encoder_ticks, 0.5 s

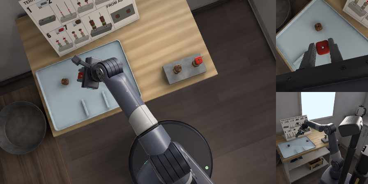R joints 8 30 65 32 63 -59, 647 24 975, 46 41 -78, 67 -74 0, 29. Torso joints 320. Base. Camera 360 -41 1869, 10 -7 -99, -66 -75 -1
2140,2386,2783,2415,2760,1373,29,320,0,0,2048

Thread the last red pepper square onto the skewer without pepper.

2231,2244,2921,2348,2696,1522,25,320,0,0,2048
